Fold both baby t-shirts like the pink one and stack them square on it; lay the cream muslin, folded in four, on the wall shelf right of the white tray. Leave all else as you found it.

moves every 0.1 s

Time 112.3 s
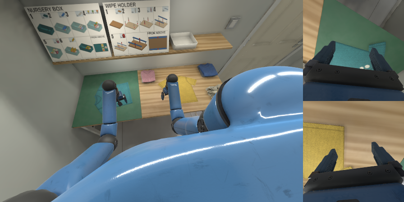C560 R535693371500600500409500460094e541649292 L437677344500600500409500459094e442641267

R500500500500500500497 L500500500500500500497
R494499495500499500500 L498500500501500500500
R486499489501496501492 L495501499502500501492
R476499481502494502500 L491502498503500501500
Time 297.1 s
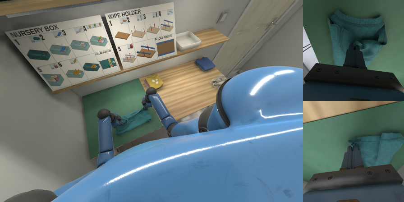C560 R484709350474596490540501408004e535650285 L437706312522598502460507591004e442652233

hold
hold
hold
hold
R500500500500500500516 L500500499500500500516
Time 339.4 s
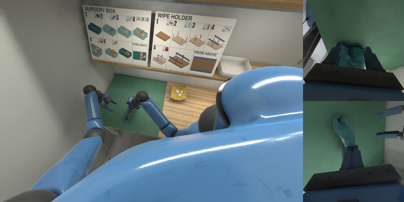C560 R457676339452586516418450527005e536652275 L422689343540591492520500598062e426636273

R503478503498505495500
R505478504499506495500
R506479504499506495500
R507480504498505495500
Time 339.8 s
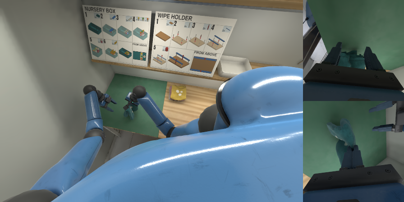C560 R459667341460590517417457535005e532651280 L422689343540591492520500598062e426636273

R506483504499504496500
R504489503499503497500
hold
R501498500
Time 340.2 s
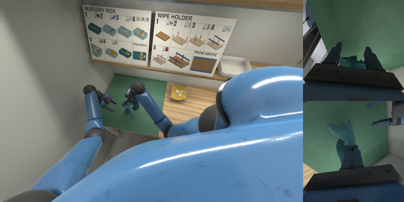C560 R460662342465592518417461540005e528650283 L422690343540591492520500598062e426636273

R500499500500501500500
R500500500
hold
hold
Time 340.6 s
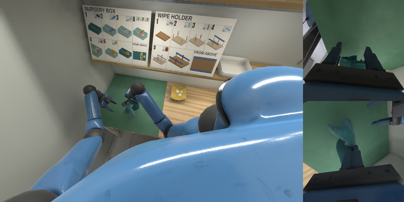C560 R460662342465592518417461540005e528650283 L422689343540591492520500598062e426636273

hold
hold
hold
hold
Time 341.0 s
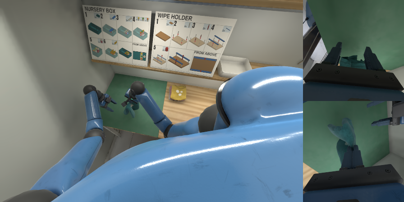C560 R460662342465592518417461540005e528650283 L422689343540591492520500598062e426636273

hold
hold
hold
hold
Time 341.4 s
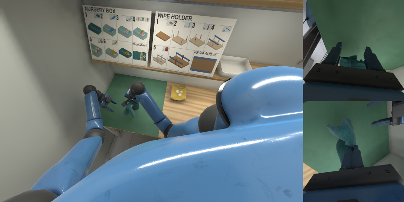C560 R460662342465592518417461540005e528650283 L422689343540591492520500598062e426636273

hold
hold
hold
hold
hold
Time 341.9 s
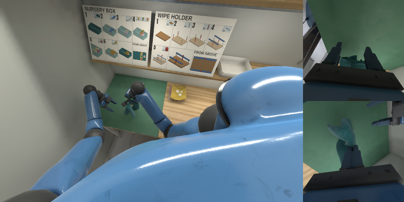C560 R460662342465592518417461540005e528650283 L422689343540591492520500598062e426636273

R508497504502497498500
R517495510504494496500
R524494514506492494500
R529493517508490493500 L500500500
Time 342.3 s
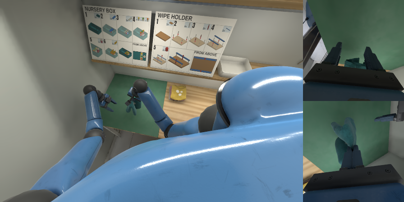C560 R467660346469593521412463531005e529650284 L422689343540591492520500598062e426636273

R529493517509489492500
R527494516509489492500
R524495514508488492500
R521497513508488492500
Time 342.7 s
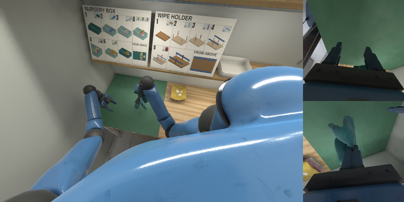C560 R479657353475593528405471510004e531650284 L421690343540591492520500598062e426636273

R519497513508487492500
R518497512507487492500
R517498512507487492500
R516498511507487492500
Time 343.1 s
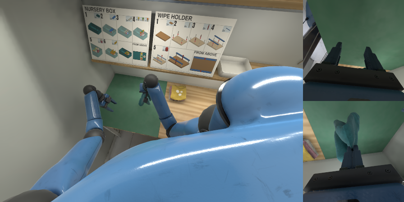C560 R487657359480592533402483488004e533650285 L422690343540591492520500598062e426636273

R515498510507487492500
R514498510507487493500
R514498510507488493500
R513498509507488492500
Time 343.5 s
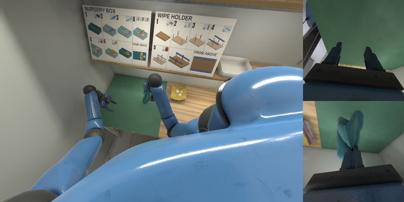C560 R494656363483590539405496468004e534650284 L422690343540591492520500598062e426636273

R512499509507488491500
R511499508507488491500
R511499507507487491500
R511498507506488491500
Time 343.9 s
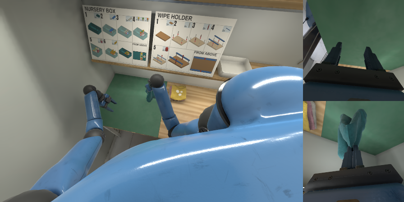C560 R499656367487588546414513451004e536651282 L422690343540591492520500598062e426636273

R510498507506488491500
R509498507507488491500
R509499507507488491500
R509499507507488491500
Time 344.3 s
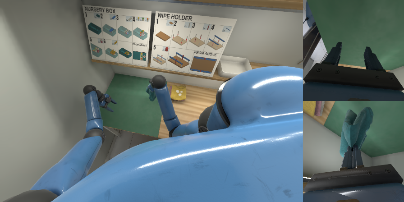C560 R503655370490585551425528439004e537651281 L422690343540591492520500598062e426636273

R509499507507488491500
R509499507507488491500
R509500507508490490500
R508500507509491490500
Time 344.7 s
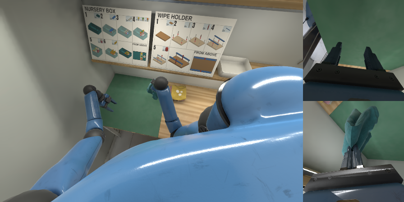C560 R507655374492580560445546431004e539652277 L422690343540591492520500598062e426636273

R507499507510492490500
R507499507510493489500
R507500507510493489500
R507500507511493490500
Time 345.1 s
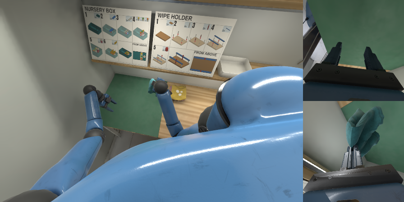C560 R510655377497571570462564433004e541652272 L422690343540591492520500598062e426636273

R508499507511492490500
R508499508511492489500
R508499509511493489500
R508500510511494490500
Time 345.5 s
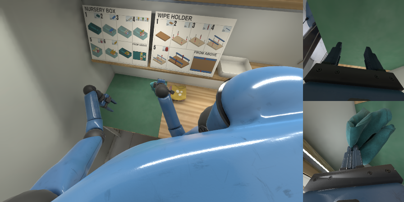C560 R514655381499559581481579442004e544652266 L421690343540591492520500598062e426636273

R509500512512496491500
R509501513513498493500
R510502515515499495500
R511503518516501496500
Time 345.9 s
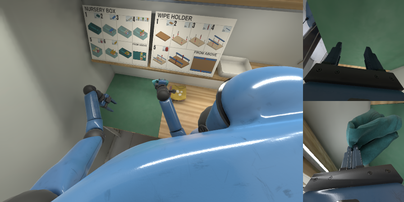C560 R518655387501542591493590458004e545652262 L422690343540591492520500598062e426636273

R512503520517502496500
R512503522517501496500
R513503523515501497500
R514501523514502497500
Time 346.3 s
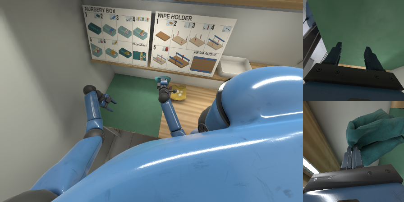C560 R523657395504521598498598479004e545652263 L421690343540591492520500598062e426636273

R515500524510502498500
R516500526506502499500
R519499528505502500500
R519498528504503500500
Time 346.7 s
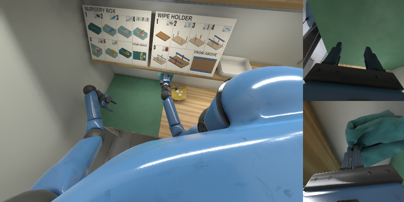C560 R531657409508507599500600493004e542652272 L422690343540591492520500598062e426636273

R516498522503503499500
R512498515
R506498508501500500500
hold
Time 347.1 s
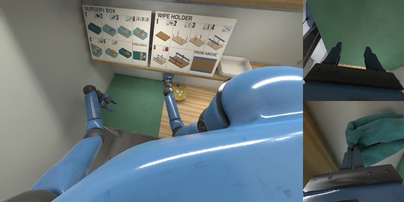C560 R536657416510504599500600496004e541652278 L422690343540591492520500598062e426636273

R500499499
hold
hold
hold
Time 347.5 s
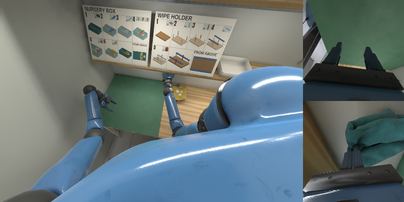C560 R536657416510504599500600496004e542652278 L422690343540591492520500598062e426636273

hold
hold
hold
hold
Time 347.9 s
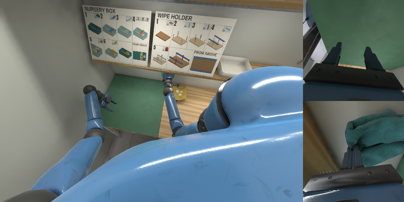C560 R536657416510504599500600496004e541652278 L422690343540591492520500598062e426636273

hold
R500499500
hold
hold
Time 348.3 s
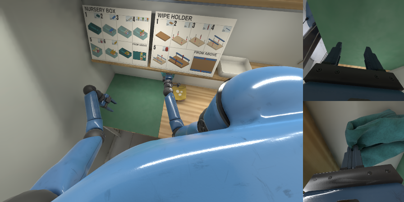C560 R536657416510504599500600496004e541652278 L422690343540591492520500598062e426636273

hold
hold
hold
hold
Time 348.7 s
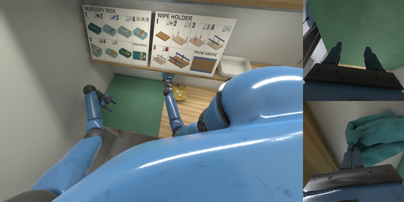C560 R536657416510504599500600496004e541652278 L422690343540591492520500598062e426636273

hold
hold
hold
hold
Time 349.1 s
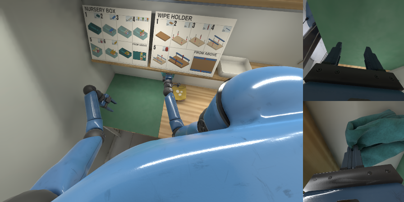C560 R536657416510504599500600496004e541652278 L422690343540591492520500598062e426636273

hold
hold
hold
hold
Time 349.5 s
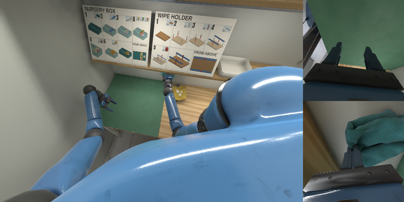C560 R536657416510504599500600496004e541652278 L422690343540591492520500598062e426636273

hold
hold
hold
hold
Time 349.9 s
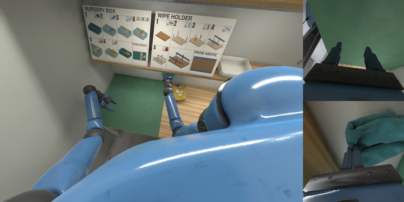C560 R536657416510504599500600496004e541652278 L422690343540591492520500598062e426636273

hold
hold
hold
hold
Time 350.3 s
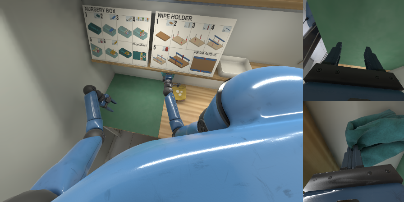C560 R536657416510504599500600496004e541652278 L422690343540591492520500598062e426636273

hold
hold
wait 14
R501499500
R506499501500501500500
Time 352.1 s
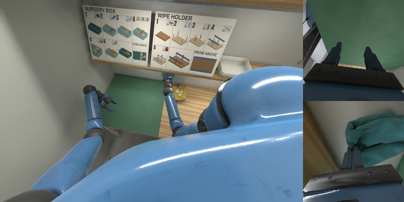C560 R536657416510504599500600496004e542652278 L422690343540591492520500598062e426636273

R511498502
R517499504501502500500
R522499504501502500500
R523499503500502500500
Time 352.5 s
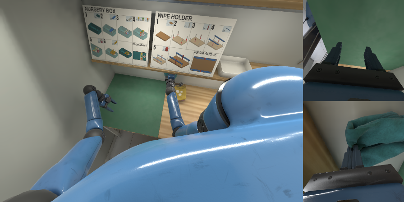C560 R543657418512503599500600497004e542651280 L422690343540591492520500598062e426636273

R523499502500503501500
R524499500500503500500
R525499499500503500500
R526499497
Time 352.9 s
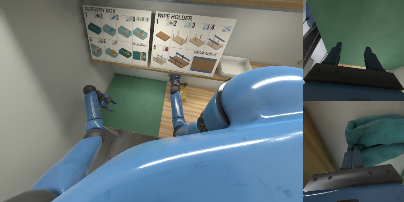C560 R554656418517504599499600497004e543651280 L422690343540591492520500598062e426636273

R527499496501502500500
R526499496500503500500
R523500496500503500500
R516503495499502500500
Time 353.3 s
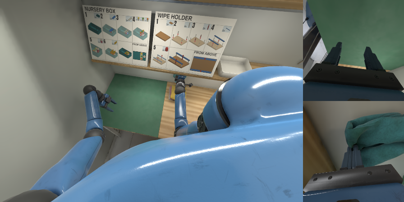C560 R565657416520503598499600497004e544651279 L421690343540591492520500598062e426636273

R509507493497501500500
R503511487496500501500
R500516482495500501500
R499516480494500501500
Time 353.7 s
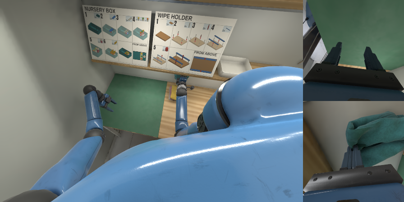C560 R567662411521510597498600491004e544652274 L422690343540591492520500598062e426636273

R498514481494500501500
R497512481494500502500
R496512480493500502500
R496512481493500501500
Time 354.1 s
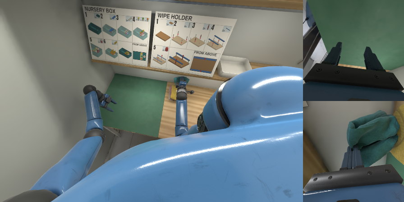C560 R566668402520520596495598481004e543652267 L421690343540591492520500598062e426636273

R496513481494500501500
R496513481494500501500
R496513481494500501500
R497514482493500502500
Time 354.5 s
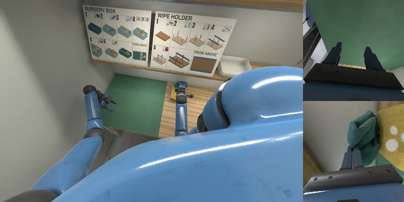C560 R564673395520528594494596472004e542652260 L422690343540591492520500598062e426636273

R497514482493500502500
R496514482494500501500
R496515482494500501500
R496515483494500501500
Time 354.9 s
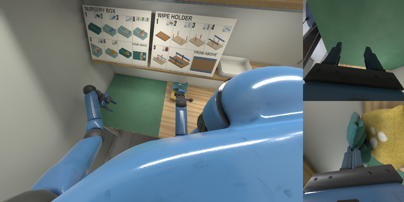C560 R562680386519539590492592462004e541651254 L422690343540591492520500598062e426636273

R496515484494500501500
R498512487496500501500
R499508491497500501490
R499504496
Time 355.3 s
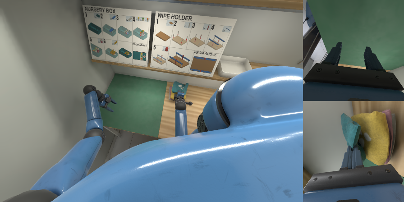C560 R561686380519545587490589456004e541650250 L422690343540591492520500598062e426636273

hold
hold
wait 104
R500500499
R499501498499500500500
